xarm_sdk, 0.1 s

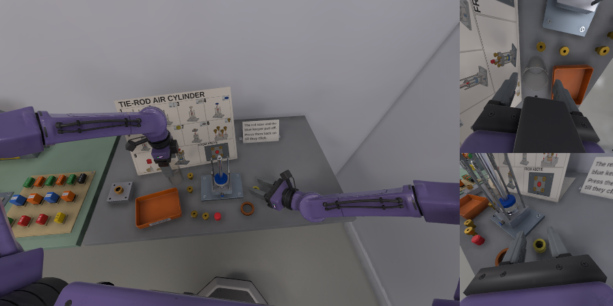R 480 -57 49, 50 74 -46, 83 -56 0, 44. L 504 263 108, 0 0 -100, -98 -19 0, 74. Base. Head 6 51. Camera 125 6 680, 62 6 -78, 10 -99 0
right.set_servo_cartesian([480.2, -56.8, 49.0, 180.0, -62.9, 56.1])
right.set_gripper_position(397)
left.set_servo_cartesian([503.8, 263.2, 107.5, 180.0, 0.0, -79.0])
left.set_gripper_position(669)
base.move(0.0, 0.0, 0.0)
head.move(5.9, 51.5)

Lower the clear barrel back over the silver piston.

right.set_servo_cartesian([481.2, -57.7, 42.1, 179.9, -62.9, 56.1])
left.set_servo_cartesian([504.2, 264.3, 106.7, 179.9, 0.0, -79.0])
base.move(0.1, 0.0, 0.0)
